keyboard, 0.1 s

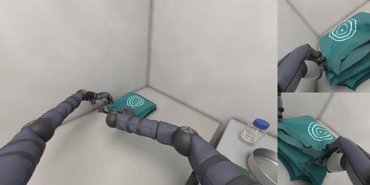R -80 507 501, 2 93 36, 45 -33 83, 0, tips 16 47 121, 23 59 126, 4 58 125, -13 50 122, -28 52 109. L -232 507 650, 28 93 23, -67 36 -65, 0, tips 16 -50 120, 22 -59 126, 3 -53 125, -13 -49 122, -28 -52 109. Base. Head 8 32. Camera 1413, 0 53 85, 100 0 0

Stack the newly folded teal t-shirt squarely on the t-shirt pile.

R> a2 f2 s3 L> a3 f1 s2 e1 thumb 0 -1 -1
